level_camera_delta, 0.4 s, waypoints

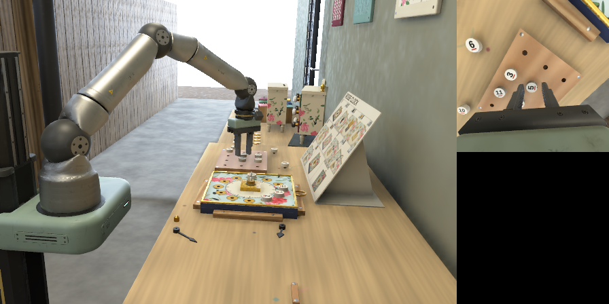R 63 399 1397, 0 100 0, -83 0 -56, 36. Base. Camera 453, 1 28 96, 100 -3 0

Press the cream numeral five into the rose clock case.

R498506508500497500500 B500500500
